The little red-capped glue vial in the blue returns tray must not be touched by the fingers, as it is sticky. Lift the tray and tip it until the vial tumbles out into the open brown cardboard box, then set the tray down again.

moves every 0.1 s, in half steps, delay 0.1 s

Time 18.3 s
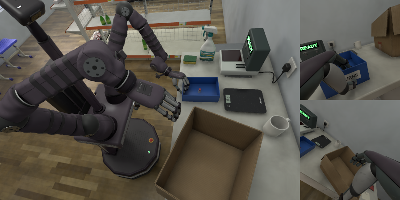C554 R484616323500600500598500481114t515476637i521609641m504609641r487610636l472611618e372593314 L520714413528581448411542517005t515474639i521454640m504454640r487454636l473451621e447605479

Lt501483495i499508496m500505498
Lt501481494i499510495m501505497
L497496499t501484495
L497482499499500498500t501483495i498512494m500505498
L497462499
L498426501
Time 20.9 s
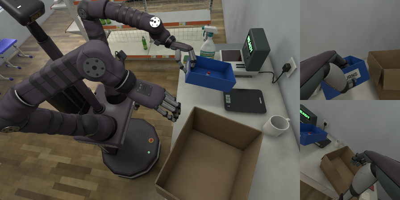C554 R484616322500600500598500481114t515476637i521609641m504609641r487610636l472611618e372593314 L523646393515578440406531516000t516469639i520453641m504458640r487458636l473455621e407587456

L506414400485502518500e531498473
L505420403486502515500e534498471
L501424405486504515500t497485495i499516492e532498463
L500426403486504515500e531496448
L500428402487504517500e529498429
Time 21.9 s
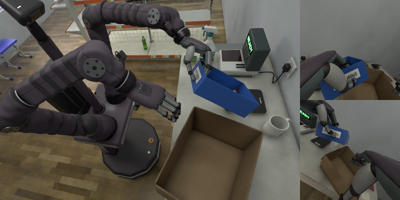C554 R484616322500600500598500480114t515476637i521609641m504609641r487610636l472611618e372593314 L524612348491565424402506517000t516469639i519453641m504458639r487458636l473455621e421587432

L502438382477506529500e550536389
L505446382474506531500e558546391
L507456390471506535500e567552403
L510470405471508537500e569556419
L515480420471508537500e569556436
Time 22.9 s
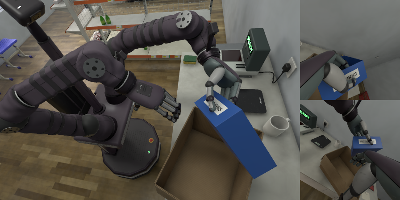C554 R484616322500600500598500480114t515476637i521609641m504609641r487610636l472611618e372593314 L528597306459519411412465533000t515469639i518453641m504459639r487458636l473455621e447606398

L521524497471508537500e535526492
L519526505472506539500i501518491m501501500e528520496
L520530514472506539500e521520493
L517532518472508539500e516522488
L517532527471508537500e513522483
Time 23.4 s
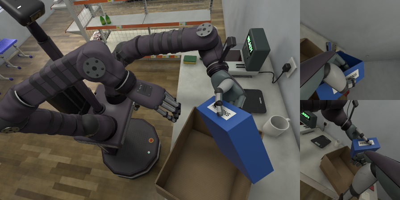C554 R484616322500600500598500481114t515476637i521609641m504609641r487610636l472611618e372593314 L532601304453487413427450546000t514469639i516454640m504459639r487458636l473455621e454612396

L514530533471508537500e510520485
L513530539471508537500e508518486
L510530542473508538500e507516487
L509532545473508538500e507516487
L507532549473508538500e506514490
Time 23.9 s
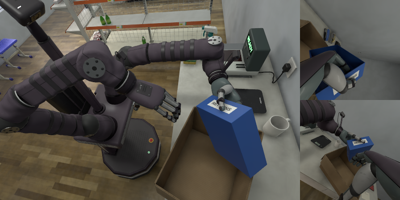C554 R484616322500600500598500481114t515476637i521609641m504609641r487610636l472611618e372593314 L536607311457455421446443562000t513470639i516456640m505458639r487458636l473455621e455616393

L505534550471508537500e506514490
L504530553471508537500e507512492
L505532554471508537500i503514493m500503498e507512492
L504532555472508539500e505512493
L504532555472508539500i500511494e505510493
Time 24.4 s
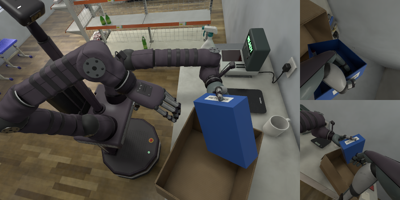C554 R484616322500600500598500481114t515476637i521609641m504609641r487610636l472611618e372593314 L538613322470430435467444576000t513471639i519457640m505458640r487458636l473455621e456618391

L501530555471508537500t498481494i496502499r501503498e503510494
L499528551472508536500t501480494i497499500m500505497e504508495
L501524546476508530500i498505497e504508495
L499518535481506522500t501483495i498509495m500506497r500501500e503506498
L500510521489504513500e503504498
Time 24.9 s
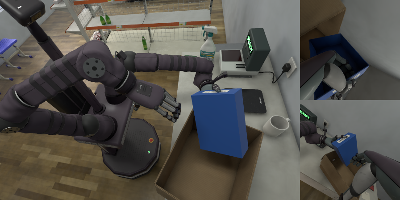C554 R484616322500600500598500481114t515476637i521609641m504609641r487610636l472611618e372593314 L540619334490412453486454588000t512470639i521456639m504457640r488459635l473455621e456620390

L499504510
hold
Lt502482495r500499500
hold
L497496502498500501500
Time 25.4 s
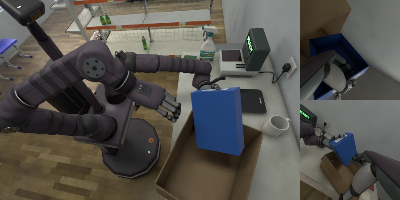C554 R484616322500600500598500481114t515476637i521609641m504609641r487610636l472611618e372593314 L541621337494410457490457590000t512471639i521457639m503457640r488459635l473455621e457620389

Lt503482495r500501499
hold
L499490494502498492500
L498482480508496482500
L495470464517494470500e500504496
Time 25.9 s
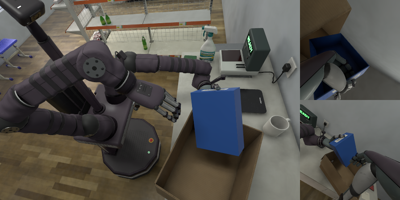C554 R484616322500600500598500481114t515476637i521609641m504609641r487610636l472611618e372593314 L541621337494410457489457590000t513471639i521457639m503457640r488459635l473455621e456620389

L494460448526494460500e499502498
L493452442530492455500t504482494e496500498
L491450439533490454500
L491448439532490452500
L488444438532490452500
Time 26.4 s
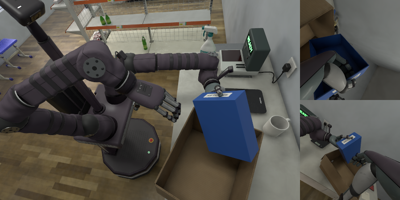C554 R484616322500600500598500481114t515476637i521609641m504609641r487610636l472611618e372593314 L539614325473425440471447580000t513470639i521456639m503457640r488459635l473455621e456621388

L487444441532490452500
L485442444532488452500
L482442453532488452500
L481440458532488452500
L479442466533490454500
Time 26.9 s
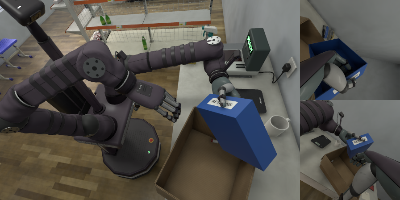C554 R484616322500600500598500481114t515476637i521609641m504609641r487610636l472611618e372593314 L536604311456457422445444562000t515470639i521455640m503458639r488459634l473455621e455621386

L478444473533490454500
L475446484534490451500t502483495i498512495m501503498
L472450495534490451500
L469456511532490452500
L468462525532490452500i498514493
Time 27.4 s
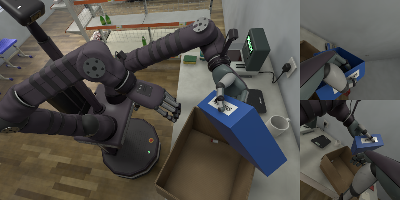C554 R484616322500600500598500481114t515476637i521609641m504609641r487610636l472611618e372593314 L531595304453497412423454543000t516469639i521454641m504459639r488459634l473455621e454619388

L467470544532490450500
L469480559532490450500
L471498583532490452500t499484495i499516492m500502499e429486469
L476514603534490451500e426494462
L481534625533490454500e425502460
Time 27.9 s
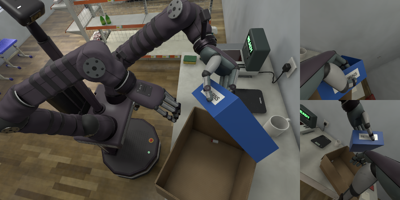C554 R484616322500600500598500481114t515476637i521609641m504609641r487610636l472611618e372593314 L525592313466534413407477527000t517469639i521453641m504459639r488459634l473455621e443614385

L486550641531492457500e431504463
L490564648527494462500t498484495i496514493e434498477
L494574648524494466500e444496486
L497582644523494468500e455498489
L497590642523496471500t498485495i498516491e460490498
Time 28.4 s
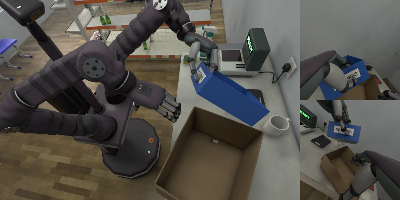C554 R484616322500600500598500481114t515476637i521609641m504609641r487610636l472611618e372593314 L524604342486560421402502518000t517469639i521453641m504458639r488459634l473455621e427614378

L497596637521496472500e468490500
L495602634518496476500e478496498
L492606628518496476500e483496503
L490608625517496477500e485488511
L486612622517496477500
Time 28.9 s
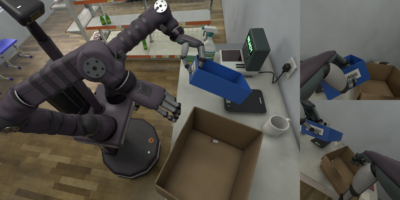C554 R484616322500600500598500481114t515476637i521609641m504609641r487610636l472611618e372593314 L524626372503572431403519516000t517470639i522454641m504458640r488459635l473455621e420613377

L485614621517496477500
L484616617518496479500e521500504
L482616614518496479500e534504504
L479624606516496479500e545504507
L479630597515496478500e557504511
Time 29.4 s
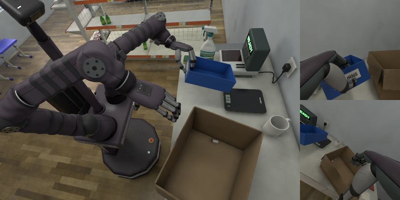C554 R484616322500600500598500481114t515476637i521609641m504609641r487610636l472611618e372593314 L522651398517579441407533516000t517470639i522454641m504458640r488459635l473455621e422611379

L481640577511498482500e570508514
L486650552507498489500e577508523
L491656528e578498541
L493654513502500496500t497484495i497515492e584506540
L494636506e586522530
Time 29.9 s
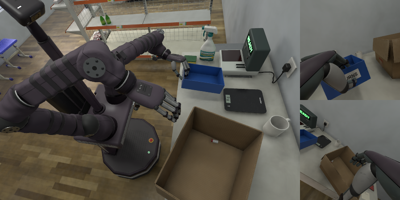C554 R484616322500600500598500481114t515476637i521609641m504609641r487610636l472611618e372593314 L519683413527580447410541517000t517470639i522454641m504458640r488459635l473455621e437612384

L495616503
L497590502
L497570502
L498554501e542544490
L498544501e535580453
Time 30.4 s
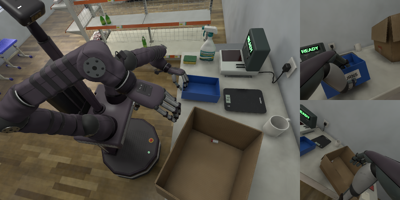C554 R484616322500600500598500481114t515476637i521609641m504609641r487610636l472611618e372593314 L519708414527581448411542517000t515470639i522454640m504458640r488459635l473455621e454618389

L498530501e524588441
L498516501
hold
Lm500505497r501502499
hold
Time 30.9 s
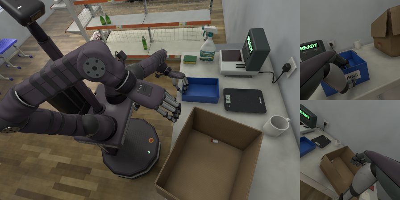C554 R484616322500600500598500481114t515476637i521609641m504609641r487610636l472611618e372593314 L519714414528581448411542518000t515469639i522455640m504457640r488458635l473455621e459631381

L498500501500500500500t499486496i497512493
Lt499494499i499506498m501502499r500501500
Lt500501500i501500500m500499500r500499500
Lt500502500i501497500m500497500r500497500l500497500
Lt500504500i500496500m500496500r500495500l500495500
Lt500507500i501489499m500487500r500487500l500489500
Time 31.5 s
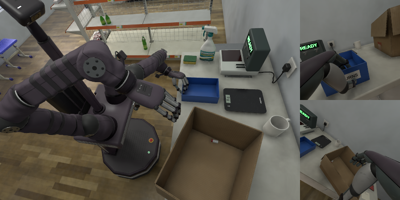C554 R484616322500600500598500481114t515476637i521609641m504609641r487610636l472611618e372593314 L519714414527581448411542518002t515471639i522453641m504456640r488457635l473454621e459631381

Lt500507500i500490500r500490500l500492499
Lt500501500i499494500r500491501l500493500
L498496501i499496501m500495501r500493501l500491500
L497484502t500510500i500485500m500485500r500484501l500485501e491482505
L497468502t500513500i500485500m500484500r500488500e479454516
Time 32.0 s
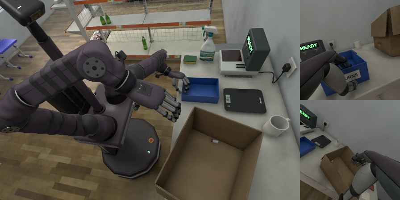C554 R484616322500600500598500481114t515476637i521609641m504609641r487610636l472611618e372593314 L519714414528581448411542518020t515477639i521442640m504442640r488442636l473441621e459631381

L495436503r500489500l500490500e454412537
L495406503l500493499e428400536
L490382503i500499500
L486372503
L472372507e397452492
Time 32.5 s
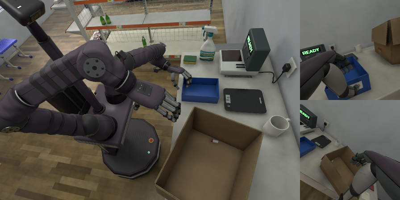C554 R484616322500600500598500481114t515476637i521609641m504609641r487610636l472611618e372593314 L518700414528581448411542517048t515489639i521427640m504426640r488426636l473424621e448615387

L455378509e398464486
L447398512e412476486
L450422510e430484489
L467454507
L484478504
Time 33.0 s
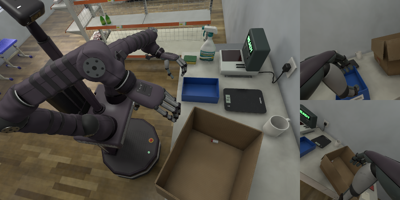C554 R484616322500600500598500481114t515476637i521609641m504609641r487610636l472611618e372593314 L510676416528581448411542517048t515489639i521427640m504426640r488426636l473423620e427608385

L495492503
hold
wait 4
L499500503
hold
hold
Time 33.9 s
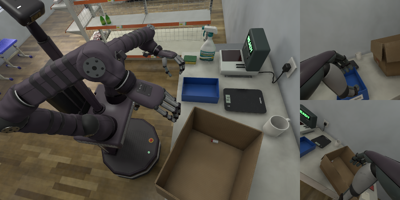C554 R484616322500600500598500481114t515476637i521609641m504609641r487610636l472611618e372593314 L508673416528581448411542518048t515489639i521427640m504426640r488426636l473423620e425607384

hold
L497500502
hold
hold
hold
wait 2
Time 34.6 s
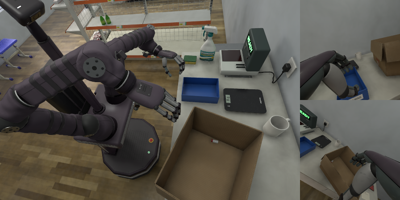C554 R484616322500600500598500481114t515476637i521609641m504609641r487610636l472611618e372593314 L508673416528581448411542518048t515489639i521427640m504426640r488426636l473423620e425607385

hold
hold
hold
hold
hold
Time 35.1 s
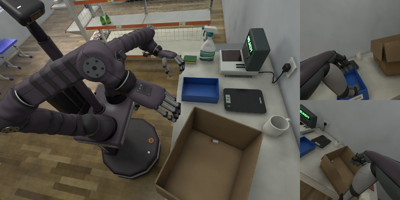C554 R484616322500600500598500481114t515476637i521609641m504609641r487610636l472611618e372593314 L508673416528581448411542518048t515489639i521427640m504426640r488426636l473423620e425607385

done
